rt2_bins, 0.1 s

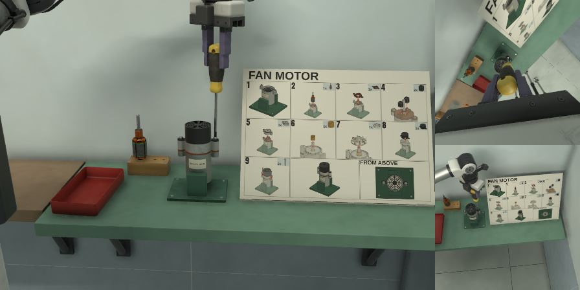R 698 -365 300, 0 0 -100, -64 -77 0, 33. Camera -285 -422 472, 94 5 -34, 6 -100 0

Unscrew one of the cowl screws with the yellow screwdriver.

0 128 129 128 126 128 173 200
